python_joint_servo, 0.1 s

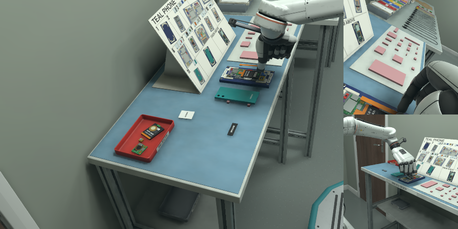R joints -11 -3 103 -69 101 82, 537 -52 36, 16 0 -99, -7 -100 -1, 0, tips 25 55 155, 26 78 157, 10 64 89, -14 61 79, -31 60 72. Torso joints 281. Base. Camera 301 975 710, 41 -66 -63, -90 -41 -15
arm.servo_j([-0.191, -0.055, 1.794, -1.202, 1.761, 1.432])
arm.gripper.move(0.000)
arm.move_thumb(0.025, 0.055, 0.155)
arm.move_index(0.026, 0.078, 0.157)
arm.move_middle(0.010, 0.064, 0.089)
arm.move_ring(-0.014, 0.061, 0.079)
arm.move_little(-0.031, 0.060, 0.072)
torso.move(0.281)
base.move(0.000, 0.000, 0.000)

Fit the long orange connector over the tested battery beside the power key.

arm.servo_j([-0.189, -0.050, 1.828, -1.205, 1.727, 1.474])
arm.move_thumb(0.025, 0.060, 0.152)
arm.move_index(0.027, 0.073, 0.154)
arm.move_middle(0.009, 0.064, 0.089)
arm.move_ring(-0.015, 0.061, 0.079)
